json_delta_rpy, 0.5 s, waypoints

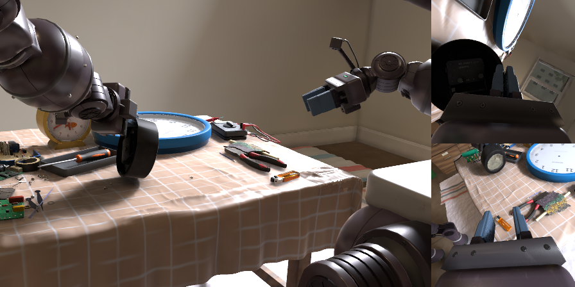R 572 -113 616, 41 81 -42, 89 -45 0, 36. L 736 244 573, 59 -68 -43, 38 -24 89, 5. Camera -236 610 812, 83 -50 -27, -50 -86 4

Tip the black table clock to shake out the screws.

{"right": {"position": {"x": 0.0, "y": -0.2, "z": 0.1}}, "left": {"position": {"x": -13.6, "y": -32.3, "z": 2.6}, "rotation": {"roll": 18.6, "pitch": -9.3, "yaw": -14.2}, "grip": 0.00}}
